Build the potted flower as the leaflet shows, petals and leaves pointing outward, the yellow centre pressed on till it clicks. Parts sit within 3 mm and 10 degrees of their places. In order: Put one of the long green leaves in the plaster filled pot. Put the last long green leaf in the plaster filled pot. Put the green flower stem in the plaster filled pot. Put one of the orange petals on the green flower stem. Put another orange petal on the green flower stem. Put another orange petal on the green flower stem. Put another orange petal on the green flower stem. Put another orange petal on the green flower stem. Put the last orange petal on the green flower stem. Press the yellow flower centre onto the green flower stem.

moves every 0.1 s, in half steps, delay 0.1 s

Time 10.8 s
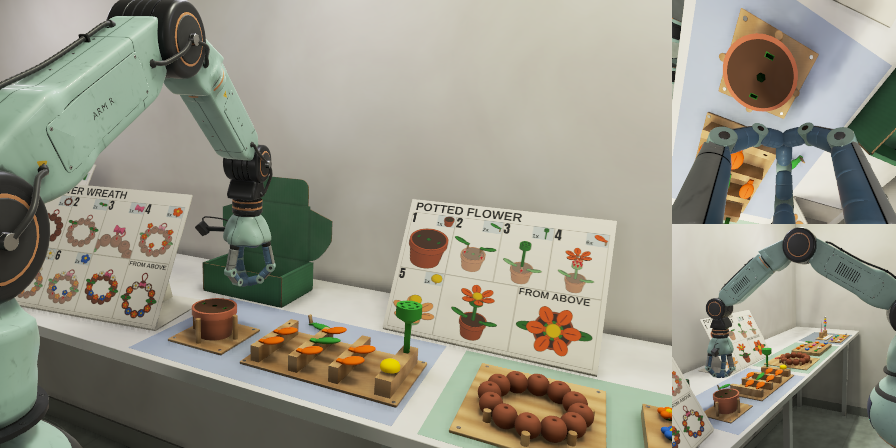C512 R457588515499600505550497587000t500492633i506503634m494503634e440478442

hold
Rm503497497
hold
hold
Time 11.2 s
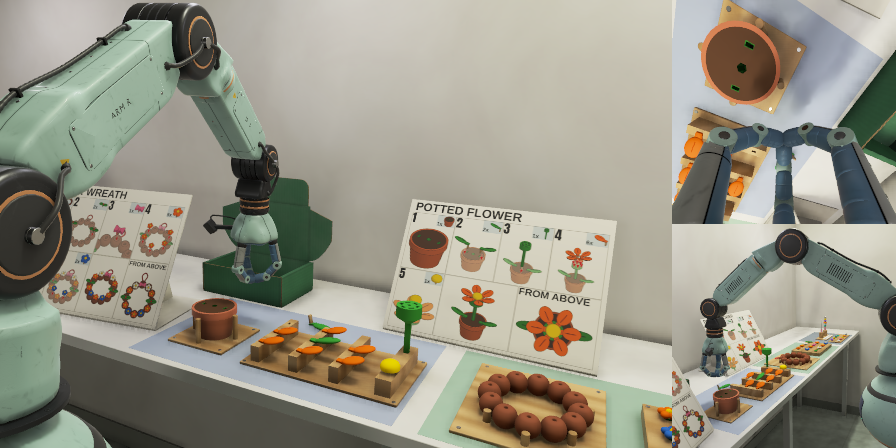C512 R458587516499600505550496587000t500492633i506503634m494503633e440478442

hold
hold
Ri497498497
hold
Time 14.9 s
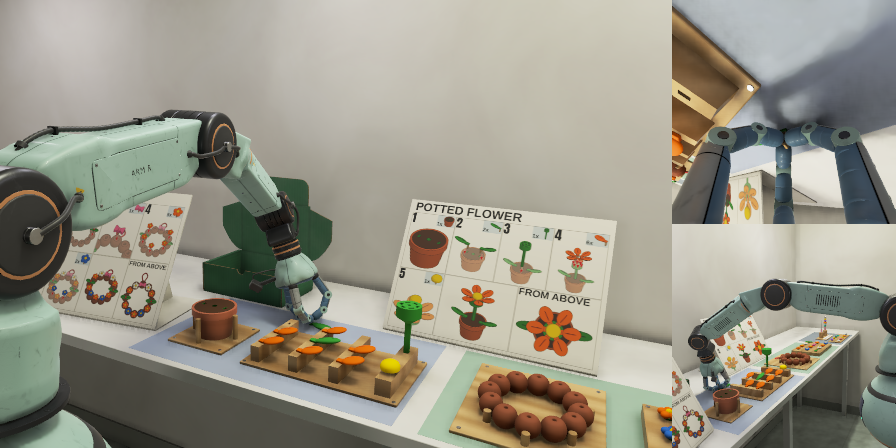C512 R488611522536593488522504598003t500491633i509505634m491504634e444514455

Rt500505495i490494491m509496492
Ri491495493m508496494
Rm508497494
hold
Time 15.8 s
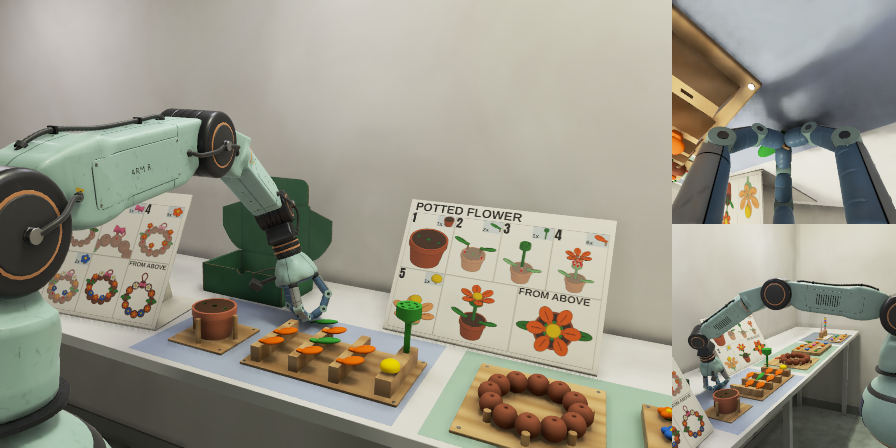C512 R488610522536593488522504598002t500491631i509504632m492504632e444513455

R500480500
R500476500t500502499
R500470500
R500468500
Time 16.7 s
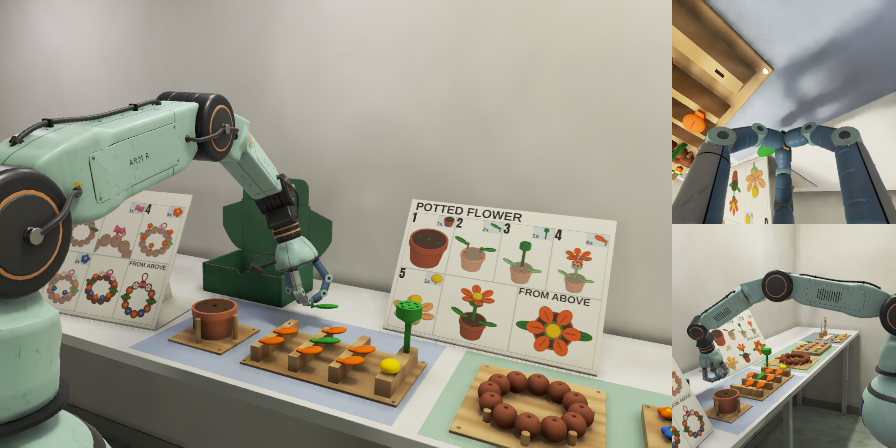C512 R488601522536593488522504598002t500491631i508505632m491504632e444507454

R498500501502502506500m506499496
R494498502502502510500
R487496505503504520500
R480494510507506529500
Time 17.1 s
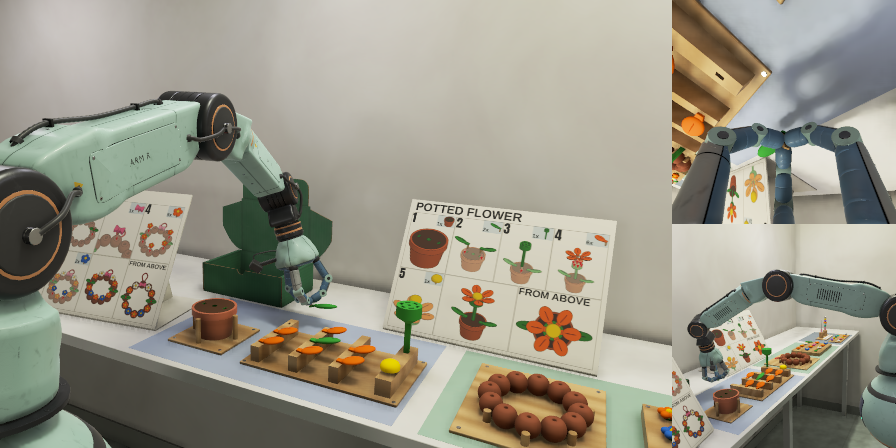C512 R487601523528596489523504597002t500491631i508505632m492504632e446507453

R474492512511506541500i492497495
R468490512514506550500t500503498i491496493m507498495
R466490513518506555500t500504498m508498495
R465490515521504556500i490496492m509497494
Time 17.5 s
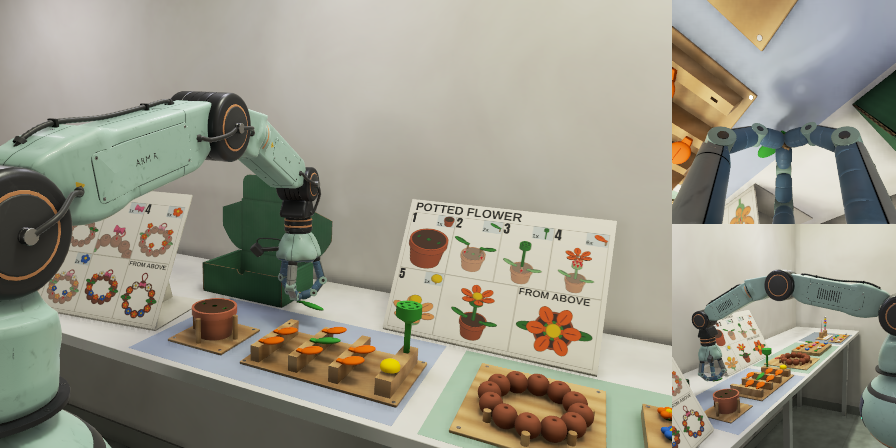C512 R479599526493600499526502597002t500491631i508504632m492505632e452507451

R465490515523504555500
R464490513525506557500
R464492513527506556500
R464492513529508555500
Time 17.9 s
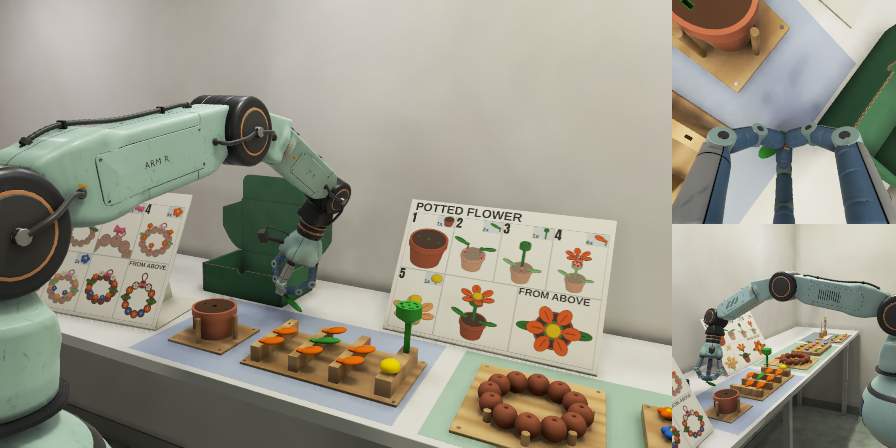C512 R470597529455588518529496595002t500492632i508505632m492505632e460509447

R463492514531510555500
R463492514533514554500
R464494511532516550500
R466494511530520546500
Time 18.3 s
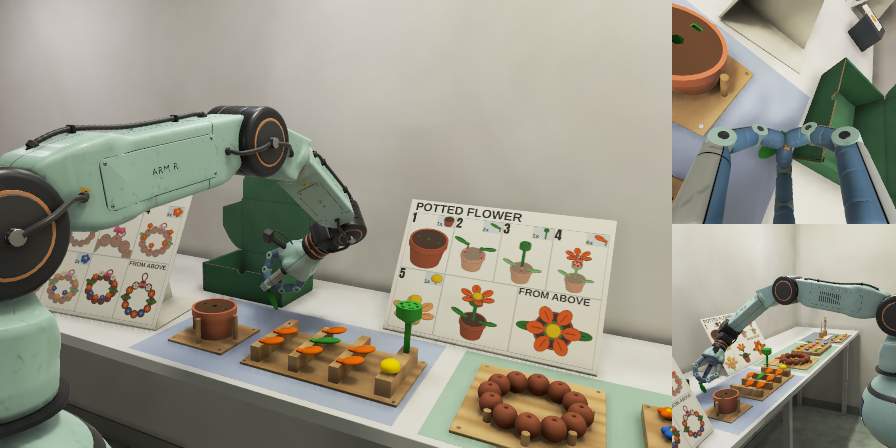C512 R461595533429558540541487590002t500492631i508505632m492505632e466512445

R470496511525520538500
R478498508518516530500
R484498504511512519500
R490500502509508512500
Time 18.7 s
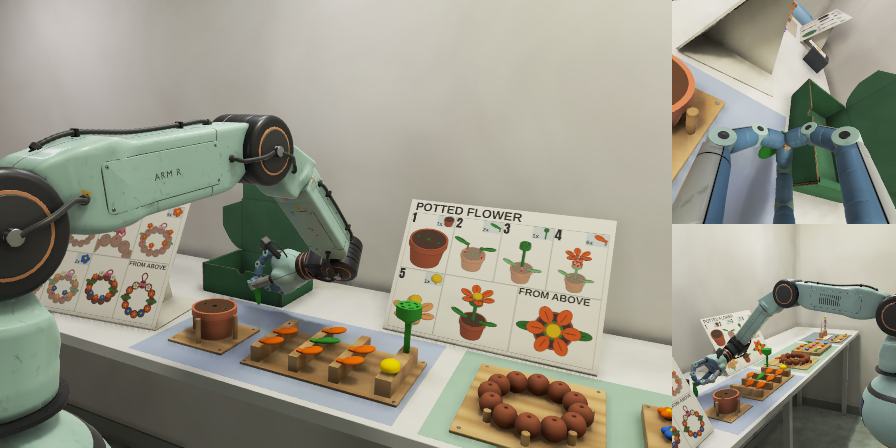C512 R455593535425535556555485582002t500492631i508505632m492505632e467514445

hold
R498500501
hold
hold
R500512500496506506500
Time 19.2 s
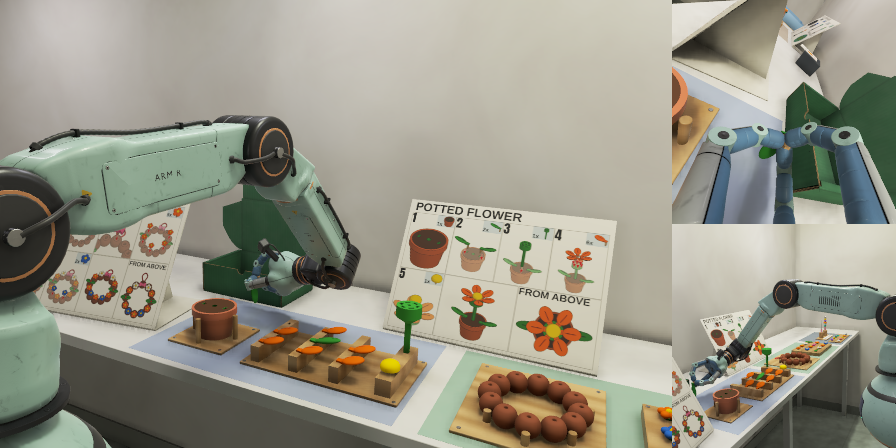C512 R455593536425532558556485581002t500492632i508505632m492505632e467515445

R498524501493512511500t500502499i491497494m507497495
R498524501495510508500i492497494m507498495
R499520498m506498496
R500514500t500501499
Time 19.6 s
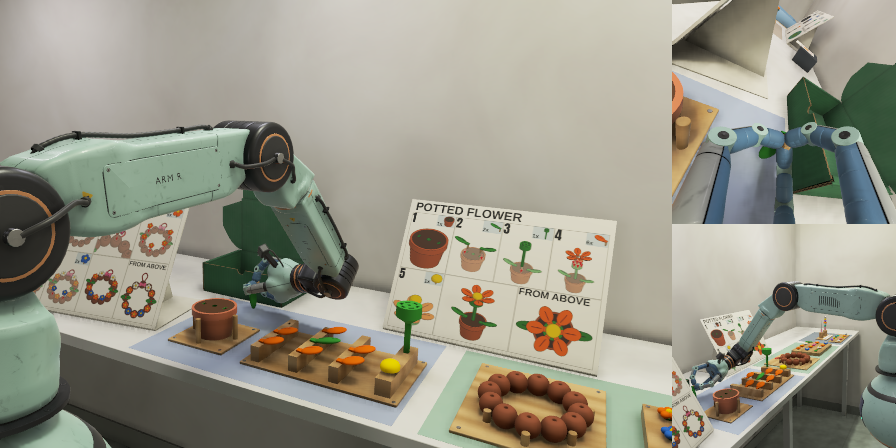C512 R454597536427530561562491578002t500492632i508505632m492505632e467518445

R502510499
R505506496i493498495
R511504494t500501500
R512504493m505498497
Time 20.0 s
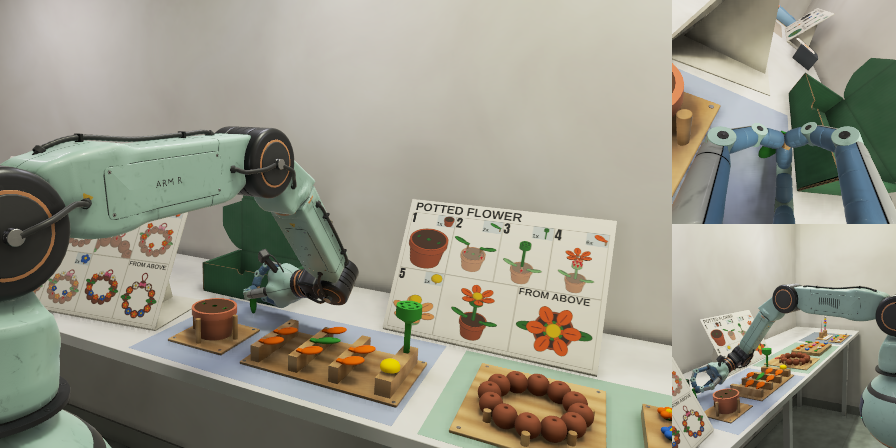C512 R455599535427530561562491578002t500491631i508505632m492505632e468519445

R512506493
R512506493m505499497
R511506494
R507504495
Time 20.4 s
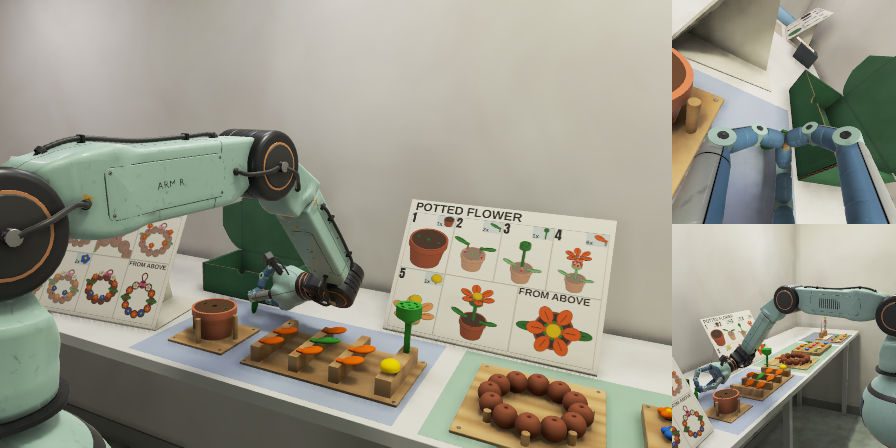C512 R458600534427530561562491578003t500491632i509505632m491504632e469520444

hold
hold
hold
R498502501504496494500t500501500i496498498m503500498
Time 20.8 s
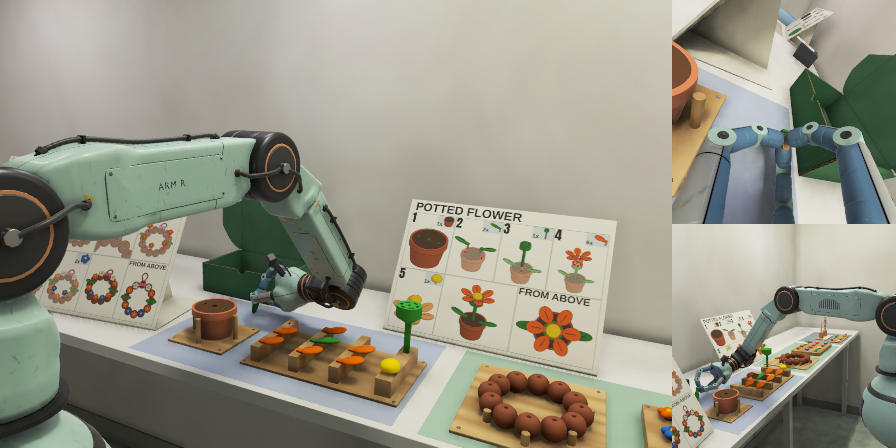C512 R459600533427530561562491578003t500491632i509506632m491504633e469520444

R499502503511490489500t500501500i500499500m501500500
R499502503516484485500t500498500i502501500m498501500
R499502503518482480500t500496500i503502500m497502500
R499502503522480479500t500496500
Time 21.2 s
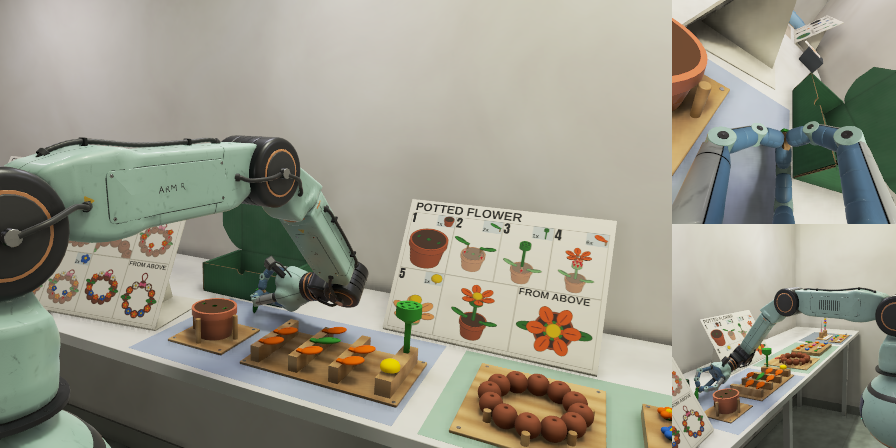C512 R459601533424532557551476582007t500489632i511506633m490505633e469523444

R499500503525478480500t500497500m498501500
R499500503523478483500m499501500
R501502502522480483500t500499500
R506504498512488487500
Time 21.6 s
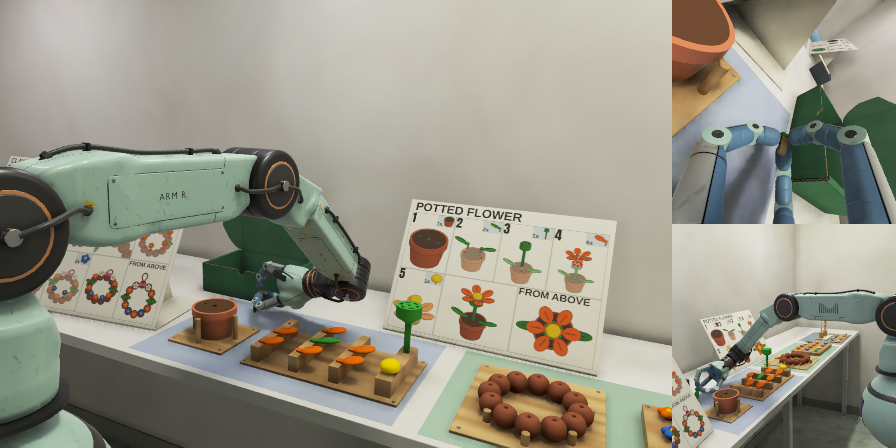C512 R458601534420534550533455583012t500487632i512508633m488506633e469528445

R511508494500496489500
R512512491494500489500
R512514491491500486500
R512514493489500483500
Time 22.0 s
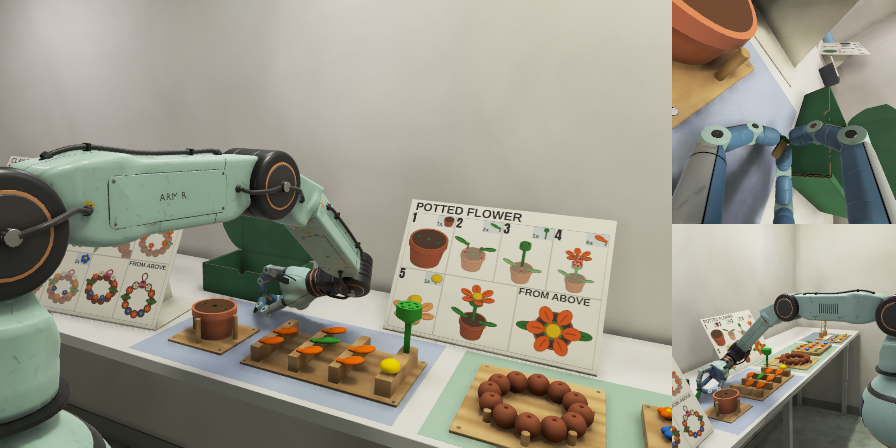C512 R461603532423542547527455585012t500486632i512508633m488507633e469526444

R511516494489500481500
R507518495489500481500
R505514496489500483500
R506510498491500488500
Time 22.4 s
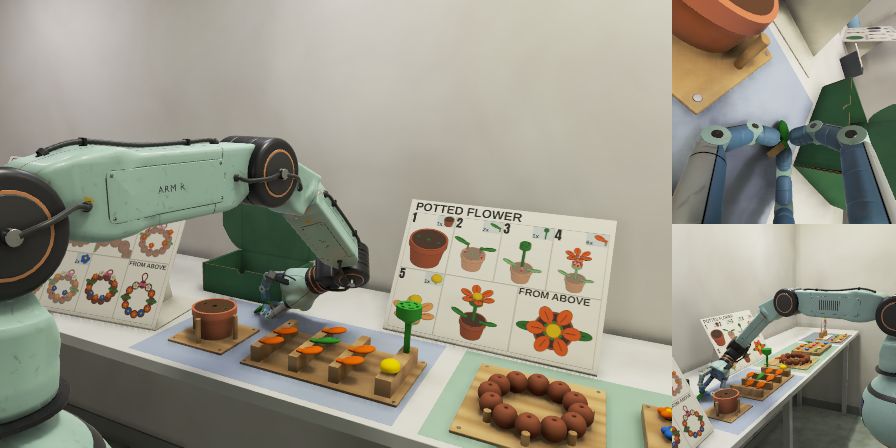C512 R463607531430556543521459588012t500486632i512508633m488507633e468521445

R504508499495500491500
R502506499
hold
hold
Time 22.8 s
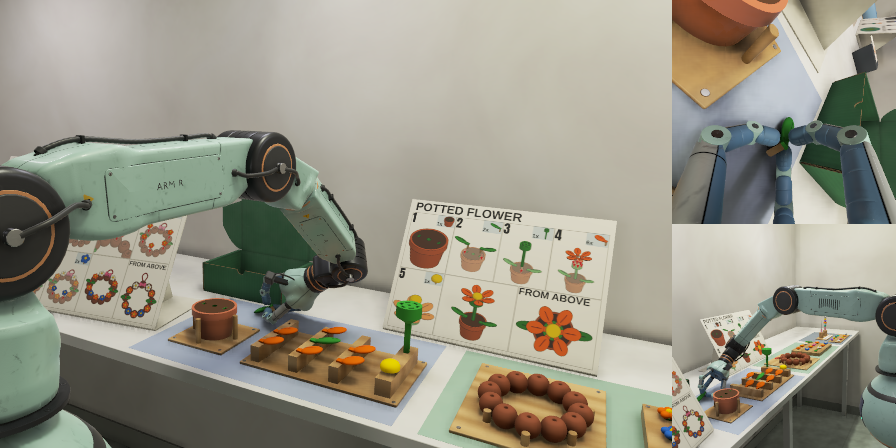C512 R464609530432560542520460589012t500486632i512508633m488507633e468520445

hold
Rt500492500i507503500m493504500
hold
Ri506503500m494504500
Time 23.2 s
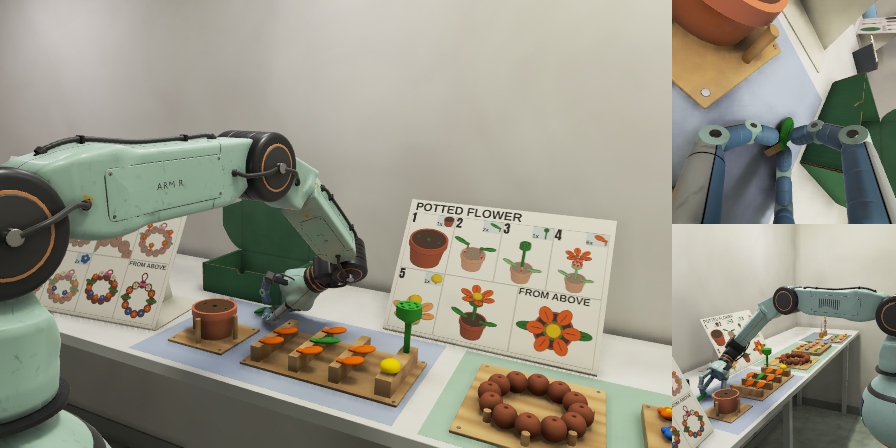C512 R464609530432560542520460589022t500481632i517509633m484509633e468520445

hold
hold
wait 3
R497496499t500495500i504503500m496502500
R497490497
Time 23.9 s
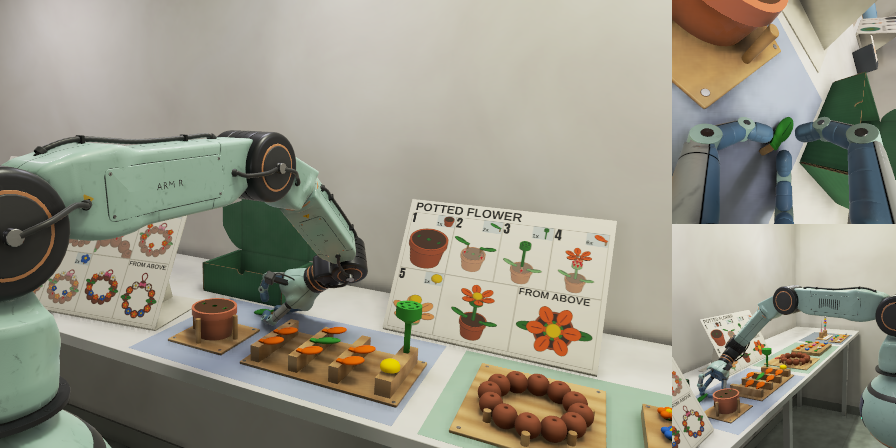C512 R464609530432560542520460589028t500478632i519511633m481511633e468520445

R499484498m496502500
R499478498
R500470500
R500466500
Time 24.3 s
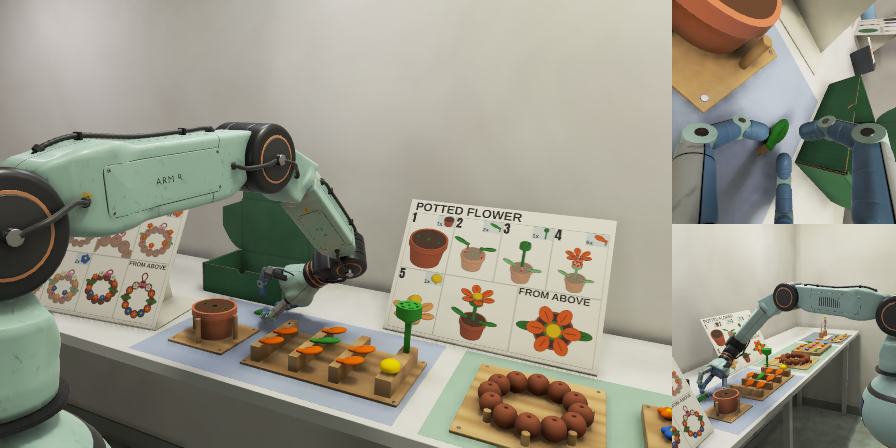C512 R463604530432560542520460589037t500473632i523514633m477513633e467515445

R500480500495498498500
R501492502492500495500
R499500503485500493500
R498500501479502489500
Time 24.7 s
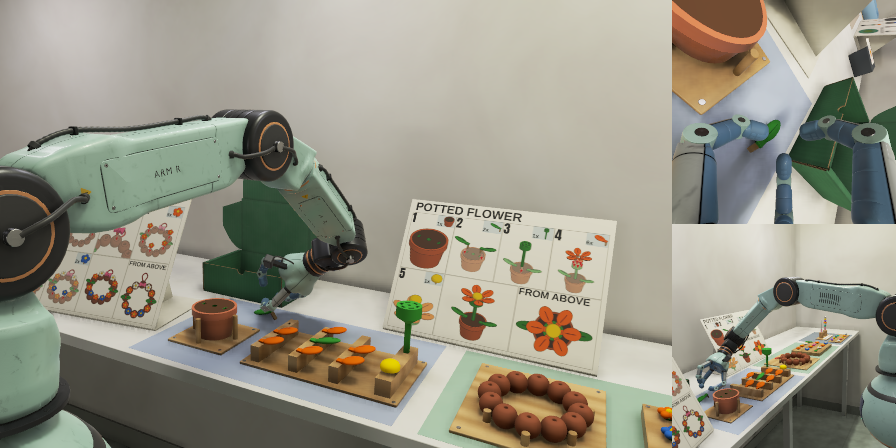C512 R463601530434563539519464591038t500473632i523514633m477513633e466512445

R499502503472504483500
R497502503466506477500
R497502503462510474500
R495502504463514469500
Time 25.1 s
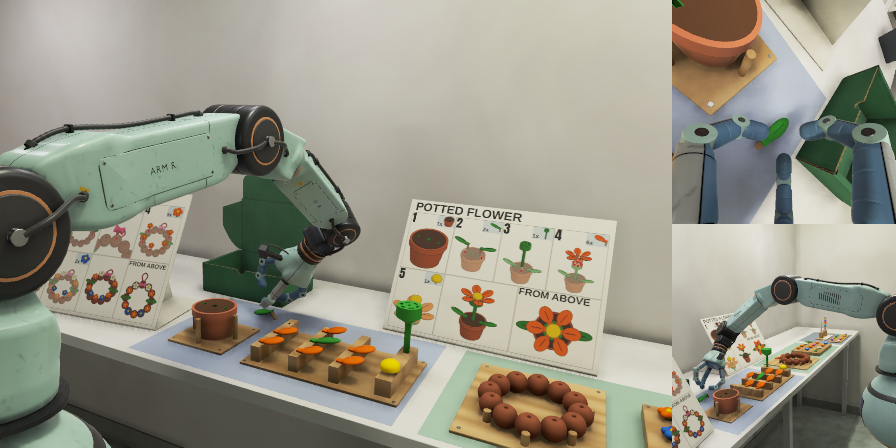C512 R463601530444579525519483597038t500473632i523514633m477513633e460510448

R497502503466516466500
R497502503467520463500
R497504503471522462500
R495504504476522460500
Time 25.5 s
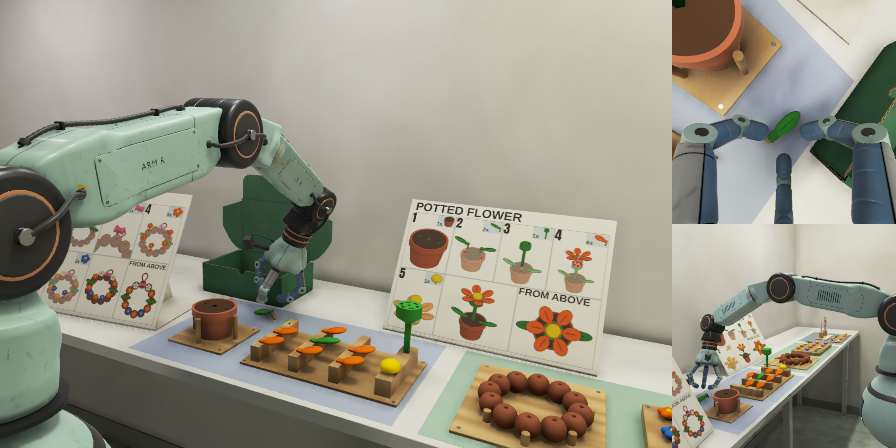C512 R463602531469595509531501595038t500473632i523514633m477513633e451509452

R494504502480524458500
R494504502484524457500
R495504504490524457500
R494504502495524457500
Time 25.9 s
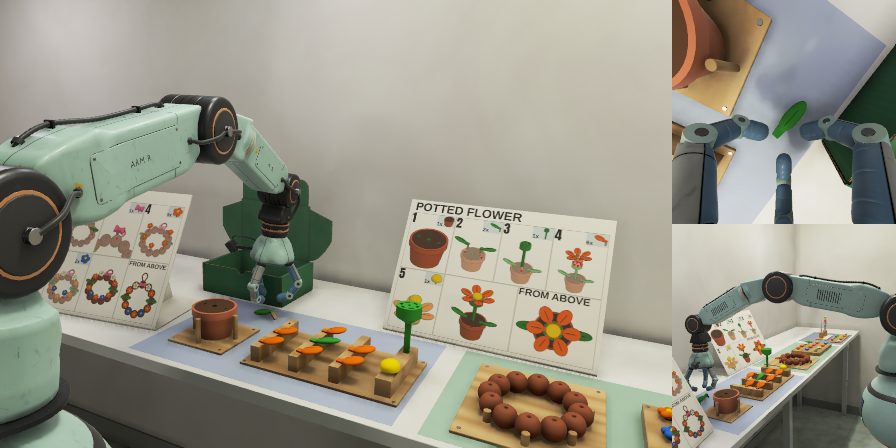C512 R463603531499600498549502587038t500473632i523514633m477513633e441508455

R494504502499522458500
R496504501502520461500
R496506500503516467500
R497504499504512475500
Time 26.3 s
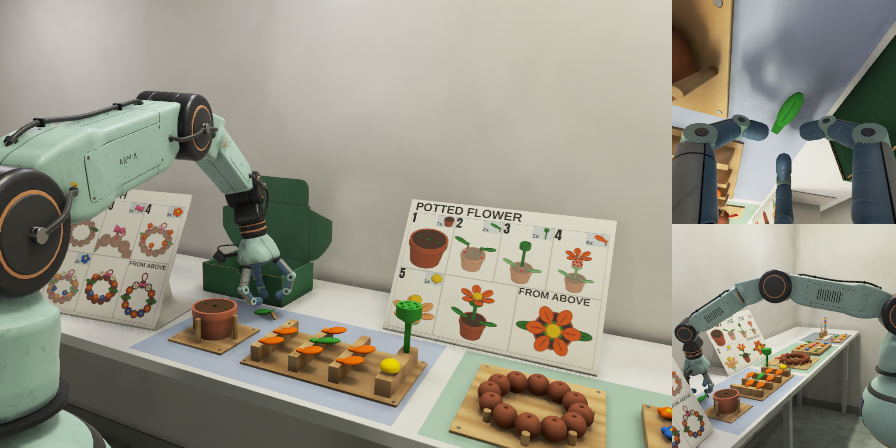C512 R463604532528596496561486578038t500473632i523514633m477513633e433508456

R498502501502508482500
R500502500502504489500
hold
hold
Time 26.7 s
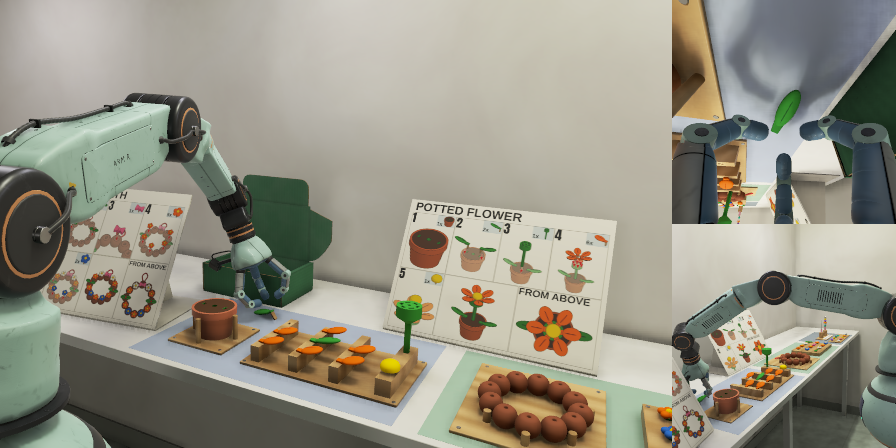C512 R463604532538592496563477574038t500473632i523514633m477513633e430508457

hold
R500508500
R500516500501500502500
R504520500
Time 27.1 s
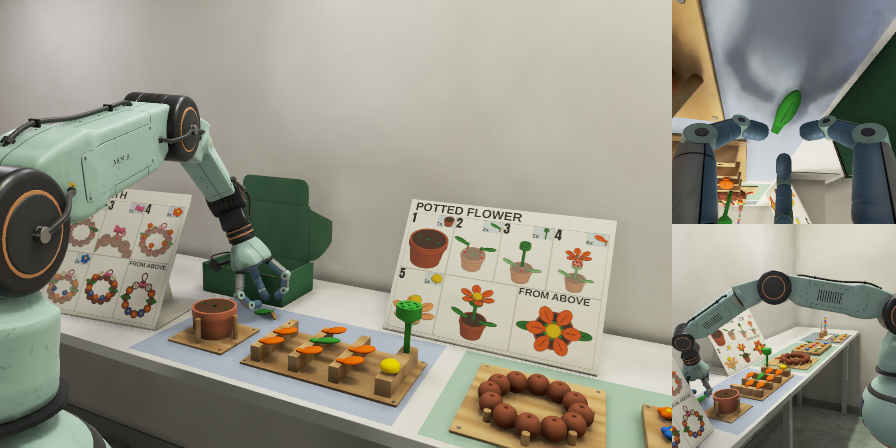C512 R463606532538592496563477574038t500473632i523514633m477513633e430509457

R508520499
R508520499
R506518500
R506514500
